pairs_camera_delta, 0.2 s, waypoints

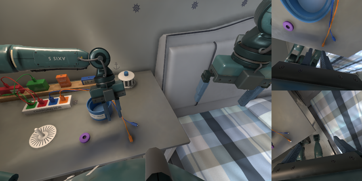R 237 24 340, 0 72 69, 99 9 -10, 110. L -80 92 450, 17 93 34, 94 -25 23, 30. Base. Camera 1250, 0 -72 -69

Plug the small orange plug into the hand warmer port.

R: position x=+0 y=+0 z=+0 | L: position x=+43 y=+23 z=+11 rotation rx=-12.8 ry=+2.2 rz=-3.6
